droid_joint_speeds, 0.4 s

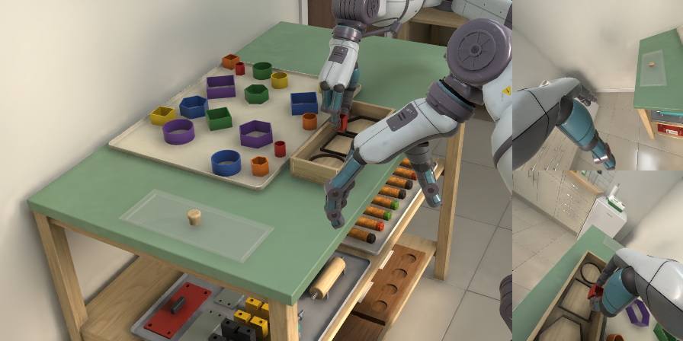R joints 126 60 -76 125 100 -64 -5, 601 -111 85, 1 0 -100, 33 94 0, 10, tips 21 36 153, 23 78 155, 9 55 79. L joints 122 95 -41 135 89 -102 57, 469 442 257, 0 0 -100, -94 -35 0, 119, tips 22 14 152, 30 -130 154, 6 -130 154. Torso joints 269. Base. Camera 435 1254 843, 22 -81 -54, -97 -22 -6

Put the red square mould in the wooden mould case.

[0.00, -0.01, 0.00, 0.06, -0.04, 0.00, 0.06, 1.00, 0.000, 0.000, 0.000, 0.000, 0.000, 0.000, 0.000, 0.000, 0.000, 0.00, 0.00, 0.00, 0.00, 0.00, 0.00, 0.00, 0.00, 0.000, 0.000, 0.000, 0.000, 0.000, 0.000, 0.000, 0.000, 0.000, 0.000, 0.000, 0.000, 0.000]
